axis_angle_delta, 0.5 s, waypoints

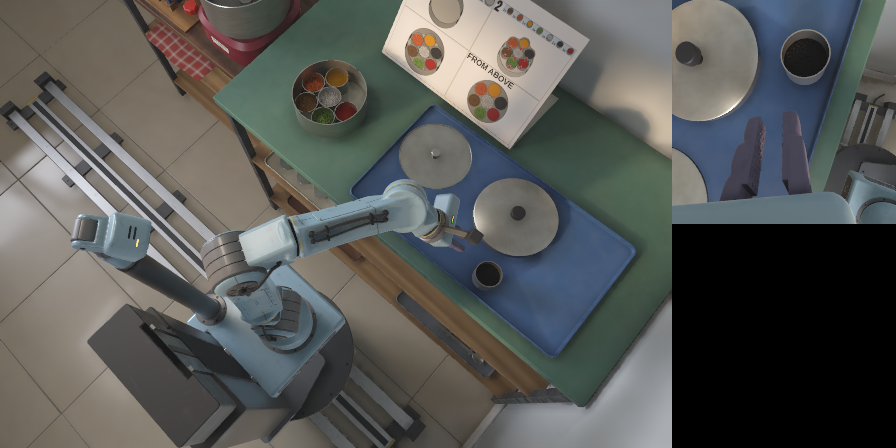R 419 -236 105, 31 -58 -76, -88 -47 0, 17. Base. Camera 54 -316 1166, 20 27 -94, 69 -73 -6

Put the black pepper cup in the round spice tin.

position: -2.2 -8.5 -1.8; rotation: 0.77 0.51 -0.38 1.2
base: 0.0 0.0 0.0
